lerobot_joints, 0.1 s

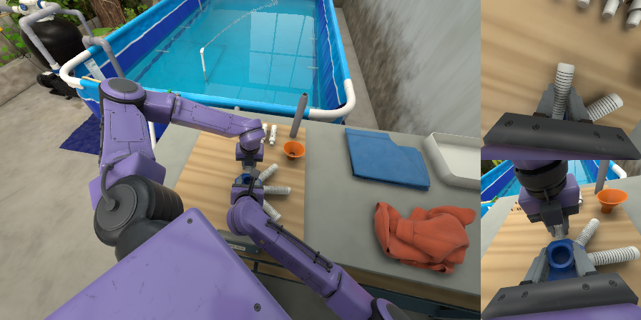R joints 47 -12 87 90 -25 80 43, 358 294 95, 62 57 -55, 68 -74 0, 46. L joints 109 76 48 117 54 78 65, 429 361 51, 9 7 -99, 69 -73 1, 26. Torso joints 769. Base. Head 47 53. Camera 100 55 677, 41 44 -80, 73 -68 0
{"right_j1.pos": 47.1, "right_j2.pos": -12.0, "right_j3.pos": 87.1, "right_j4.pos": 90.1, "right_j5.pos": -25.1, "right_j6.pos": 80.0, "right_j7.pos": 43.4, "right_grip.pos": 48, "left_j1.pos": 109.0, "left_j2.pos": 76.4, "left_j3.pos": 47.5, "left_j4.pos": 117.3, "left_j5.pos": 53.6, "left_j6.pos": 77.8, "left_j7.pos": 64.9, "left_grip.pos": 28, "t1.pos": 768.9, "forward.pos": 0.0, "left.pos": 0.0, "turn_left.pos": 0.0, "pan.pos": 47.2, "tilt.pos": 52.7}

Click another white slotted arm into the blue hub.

{"right_j1.pos": 47.1, "right_j2.pos": -11.6, "right_j3.pos": 86.8, "right_j4.pos": 90.8, "right_j5.pos": -25.5, "right_j6.pos": 80.3, "right_j7.pos": 43.6, "right_grip.pos": 38, "left_j1.pos": 108.9, "left_j2.pos": 75.9, "left_j3.pos": 47.6, "left_j4.pos": 116.2, "left_j5.pos": 54.8, "left_j6.pos": 78.1, "left_j7.pos": 63.8, "left_grip.pos": 39, "t1.pos": 768.9, "forward.pos": 0.0, "left.pos": 0.0, "turn_left.pos": 0.0, "pan.pos": 47.1, "tilt.pos": 52.6}
